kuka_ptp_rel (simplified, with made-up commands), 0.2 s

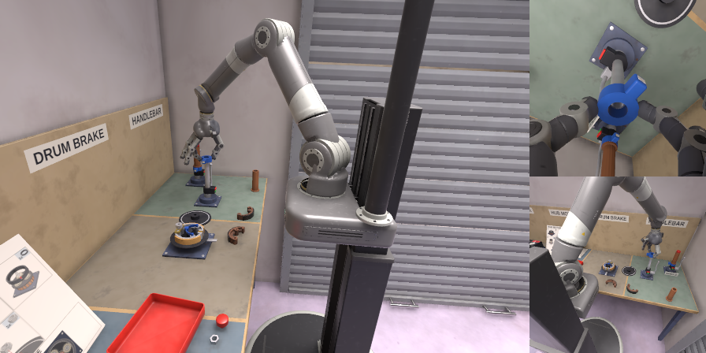R joints 38 29 1 96 -19 55 -81, 532 -377 233, 8 -11 -99, 85 52 1, 40, tips 0 -33 176, 30 95 176, 0 31 178, -30 99 175. Torso joints 799. Base. Camera 178 810 636, 7 -92 -38, -100 -9 4

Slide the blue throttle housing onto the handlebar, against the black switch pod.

PTP_REL {A1 0.10, A2 0.30, A3 0.00, A4 -0.12, A5 0.07, A6 -0.21, A7 -0.04}
GRIP(25.8)
